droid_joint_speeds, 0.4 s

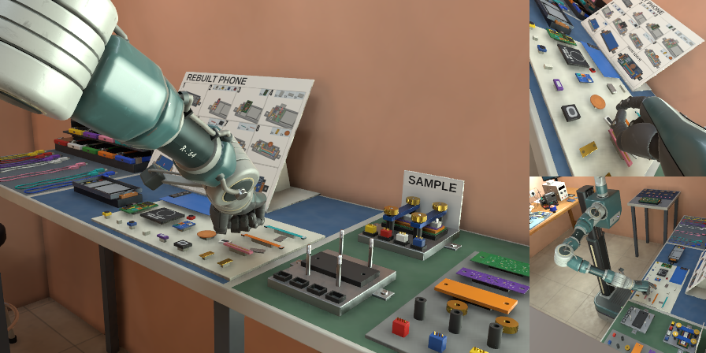R joints 44 82 -75 101 122 -16 -53, 489 -313 18, 19 15 -97, 77 58 24, 0, tips 33 78 95, 29 109 122, 5 40 64, -10 38 59, -22 37 55. Torso joints 685. Base. Camera -48 -876 332, 72 65 -25, 68 -74 1

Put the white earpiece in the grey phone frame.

[0.40, -0.09, -0.23, 0.21, -1.94, -0.27, 2.26, 1.00, 0.000, 0.000, 0.000, 0.000, 0.000, 0.000, 0.000, 0.000, 0.000, 0.000, 0.000, 0.000, 0.000, 0.000, 0.000, 0.000, 0.000, 0.000, 0.000]
